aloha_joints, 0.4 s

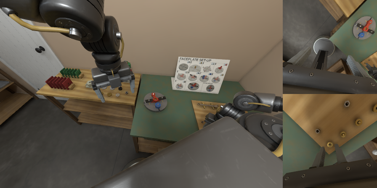R joints 85 107 -122 131 -59 -22 -14, 162 -529 56, 1 0 -100, -85 -52 -1, 30. L joints 138 -5 -107 106 -54 40 -153, 384 -45 389, 0 0 -100, 0 -100 0, 110. Torso joints 780. Base. Camera 121 -32 673, 60 -26 -76, -40 -92 0
[2.416, -0.089, -1.860, 1.846, -0.943, 0.706, -2.670, 1.00, 1.489, 1.873, -2.130, 2.279, -1.036, -0.376, -0.253, 0.27, 0.780, 0.000, 0.000, 0.000]

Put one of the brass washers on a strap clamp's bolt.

[2.416, -0.090, -1.861, 1.843, -0.943, 0.707, -2.671, 1.00, 1.487, 1.864, -2.154, 2.266, -1.008, -0.386, -0.265, 0.27, 0.780, 0.000, 0.000, 0.000]
